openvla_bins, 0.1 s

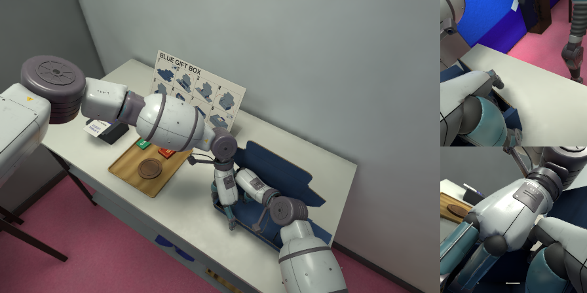R 56 145 921, -31 23 92, -47 -88 6, 37, tips 24 14 145, 24 93 144, 7 50 77. L -10 200 902, -25 51 83, -51 -80 34, 45, tips 22 -50 152, 28 -160 130, 6 -72 155. Camera 883, 7 -60 -80

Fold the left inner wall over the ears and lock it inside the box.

128 128 128 128 128 128 76 128 128 128 128 128 128 128 128 128 128 128 128 128 128 128 65 128 128 128 128 128 128 128 128 128
